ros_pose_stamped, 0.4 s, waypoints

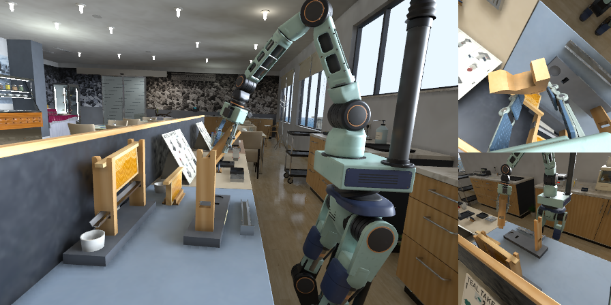R 488 -178 252, 34 -6 -94, -74 60 -31, 55. Base. Camera 427 911 408, 2 -99 -17, -100 -3 4
pose: {position: {x: 0.4878, y: -0.1784, z: 0.2520}, orientation: {x: -0.438, y: 0.882, z: -0.104, w: 0.143}}
gripper: {position: 0.0550}
base: {forward: 0.0000, left: 0.0000, turn_left: 0.000}

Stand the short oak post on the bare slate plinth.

pose: {position: {x: 0.4882, y: -0.0874, z: 0.2646}, orientation: {x: -0.567, y: 0.812, z: -0.134, w: -0.023}}
gripper: {position: 0.0453}
base: {forward: -0.0001, left: 0.0000, turn_left: 0.000}
